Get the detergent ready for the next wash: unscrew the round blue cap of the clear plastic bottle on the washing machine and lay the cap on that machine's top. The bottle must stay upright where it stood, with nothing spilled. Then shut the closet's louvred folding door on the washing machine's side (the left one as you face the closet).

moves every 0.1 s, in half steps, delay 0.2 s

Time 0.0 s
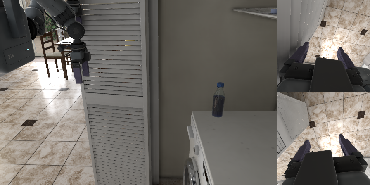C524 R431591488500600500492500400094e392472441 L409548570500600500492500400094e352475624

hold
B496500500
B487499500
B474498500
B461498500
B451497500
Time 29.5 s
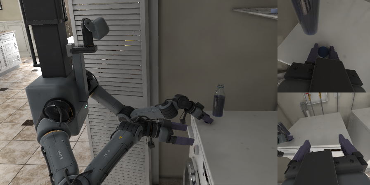C524 R546639441597524506506500400094e449633360 L592668518579560512515500401051e474667538

L500490500
L496478500
L491462499
L489448498
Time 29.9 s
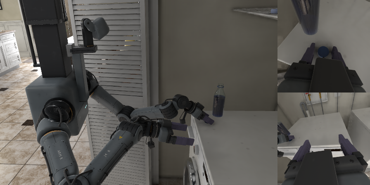C524 R546639441597524506506500400094e449633360 L591666518579560512515500401056e475667538

L489446498
L491460499
L494476499
hold
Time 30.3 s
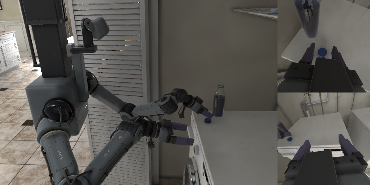C524 R546639441597524506506500400094e449633360 L589656518579560512515500401056e479663541

hold
hold
B498501500
B492502500
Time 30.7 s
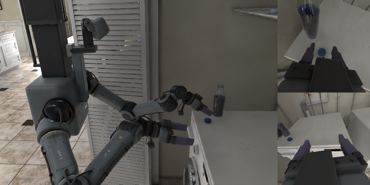C524 R546639441597524506506500400094e449633360 L588654518579560512515500401056e479662541

B484503500
B475505500
B467507500
B461509500
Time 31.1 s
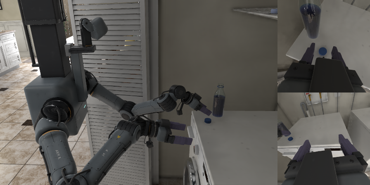C524 R542638442597524506506500400094e443633362 L584654519579560512515500401056e473662542

B455510501
B449511501
B443512500
R496502500 B439513500
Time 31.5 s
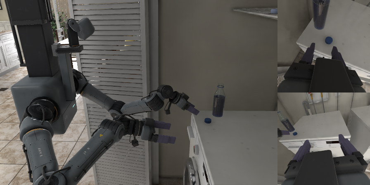C524 R523638446597524506506500400094e424633366 L566654523579560512515500401056e453662547

B436514500
B434514500
B433514501
B432515501
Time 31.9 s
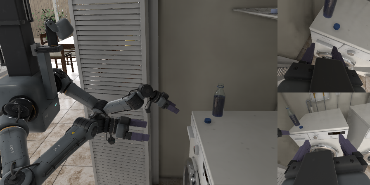C524 R496639452597524506506500400094e395633372 L538654529579560512515500401056e425662553

B433515500
B434514500
B437514501
B440513501
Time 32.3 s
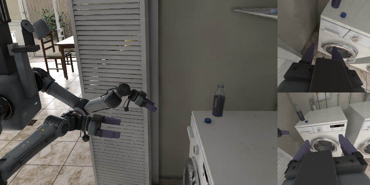C524 R465639458597524506506500400094e366633378 L508654536579560513516500401056e395662559

B444512500
B449511500
B455510500
B461508500
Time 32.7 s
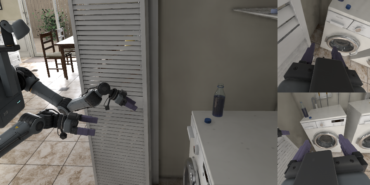C524 R439639464597524506507500400094e341633384 L482654541579560513516500401056e370662564

B469507500
B476505500
B484503500
B492502500
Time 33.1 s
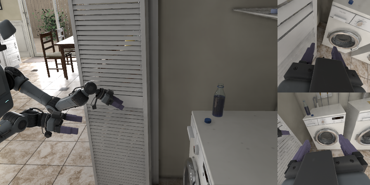C524 R423639467597524506507500400094e326633387 L465654545579560513516500401056e355662567

hold
hold
hold
hold
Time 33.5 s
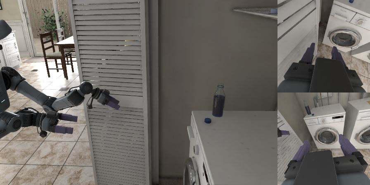C524 R420639468597524506507500400094e324633387 L463654546579560513516500401056e353662568

hold
hold
hold
L485520505500504493460
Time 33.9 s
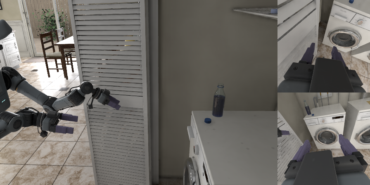C524 R420639468597524506507500400094e324633387 L463654545579560513516500401056e353662568

L465542512499508486460
L441564521499510478460
L423574524497514473500
L409574528497514473500
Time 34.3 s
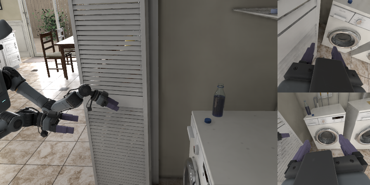C524 R421639468597524506507500400094e324633387 L458660547584554509512499401056e342676571

L401566530498512476460
L397558532499512478470
L395552533498512480500e344546559
L391548536497512482500
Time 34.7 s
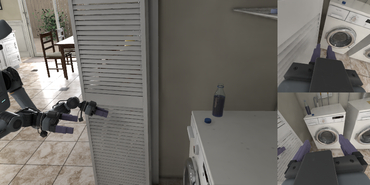C524 R420639468597524506507500400094e324633387 L438675553592538500501496400016e308696577

L391544540497514485500
L390538544498514487500
L392534553498514487500
L398528563499516490500
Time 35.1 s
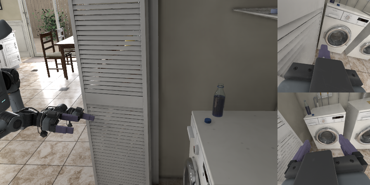C524 R420639468597524507507500400094e324633387 L413685562596526490491495400000e275698595

L402522572500516493500
L415514585500518493500
L430508596501520494500
L455498608503520495500
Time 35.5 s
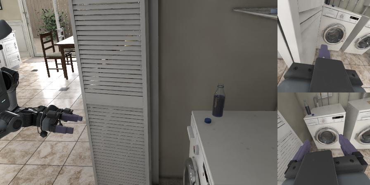C524 R420639468597524507507500400094e324633387 L391691576596520479480495402000e250684620

L482486617502520497500
L510474617504520498500
L529462612505520499500
L547448597504522500500e556438575
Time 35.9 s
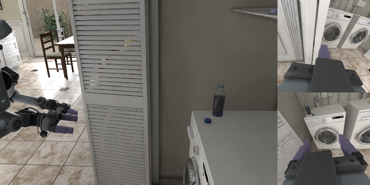C524 R420639468597524507507500400094e324633387 L382689600592517465464497407000e246663642

L560434579502522504500e573440573
L569424552504522505500e587442565
L569420524506524506500e592440557
L559426502506522506500e585438545
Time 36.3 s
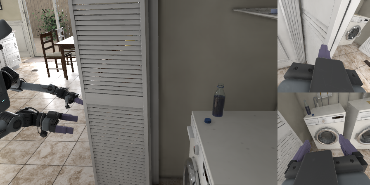C524 R420639468597524506507500400094e324633387 L393677619584520450449499414000e261650657

L547438488505516508500e573440534
L531460472502510504500
L519480456502504501500
L508494442
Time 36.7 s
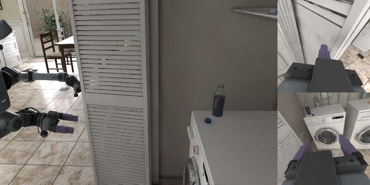C524 R421639468597524506507500400094e324633387 L405662619575526439437500422000e277638665

L505498436500498500500
L507500421500496500500
L512500405498494499500e545460510
L516500402498496499500e549466508
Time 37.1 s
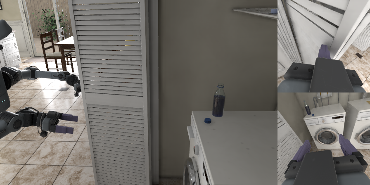C524 R420639469597524506507500400094e324633387 L407660608576526440438500422000e281635666

L515500423500496500500e535526493
L513500443e524578479
L510502443500498500500e532588470
L524500424500494500500
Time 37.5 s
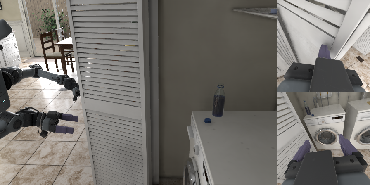C524 R421638467597524506506500400094e324633387 L411660589578526443441500419000e290639665

L539500398500492500500
L549498390500492500500
L555498395500492500500
L560500403500492500500
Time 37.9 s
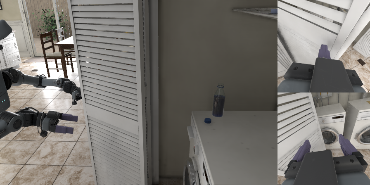C524 R421639468597524506506500400094e324633387 L417660571580526446445500417000e305660652

L570500402500492500500e585562395
L579500405500492500500
L582500412500492500500
L585500422500492500500
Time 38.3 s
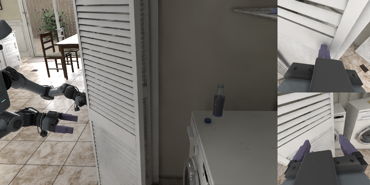C524 R420639468597524506506500400094e324633387 L431660549584526452450500413000e324673630

L589502432500490500500
L596500436498490499500
L600500441498490499500
L607500449500490500500
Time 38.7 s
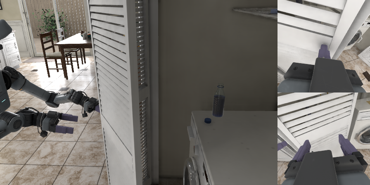C524 R420639468597524506506500400094e324633387 L450660532586526457455500410000e341673610

L607500456500490500500e563450421
L600500468498492499500
L588500480498492499500
L572502489
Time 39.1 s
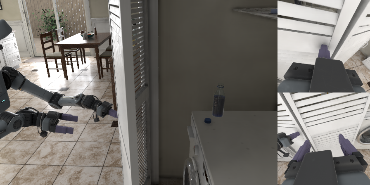C524 R420639468597524506506500400094e324633387 L473660519589526463461500408000e354663591

L557502494500494500500
L546502501
L540502503497496501500
L533502503
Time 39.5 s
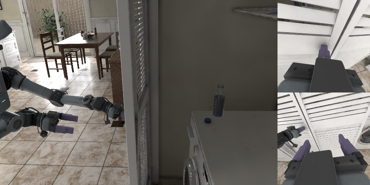C524 R420639468597524506507500400094e324633387 L487660515590526466465501406000e361652579

L523502500500498500500
L512502500
hold
hold
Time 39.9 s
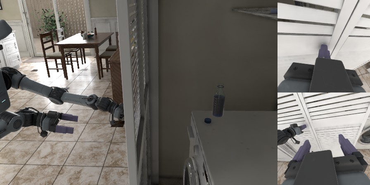C524 R420639468597524506507500400094e324633387 L493660515591526467466500406000e363647574

hold
L481494509
L454486519500500500540
L426482531500500500540
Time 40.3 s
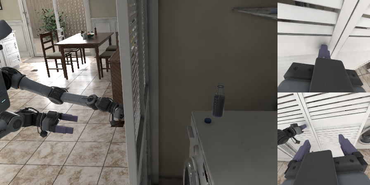C524 R420639468597524506507500400094e324633387 L493660515591526467466500406000e362649577

L408478534500500500540e462562584
L413478533500500500540
L432480525500500500540
L459488515500500500540
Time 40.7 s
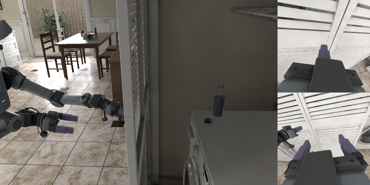C524 R420639468597524506507500400094e324633387 L476655522591526468466500406000e354662593

L484496507500500500540
L498498503500500500540
L500500500500500500540
L500500500500500500540
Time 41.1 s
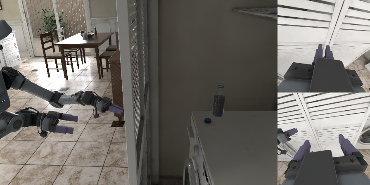C524 R420639468597524506507500400094e324633387 L469653524591526468466500406026e352665597

L498500499500500500540
L500500500500500500532
hold
L500500500
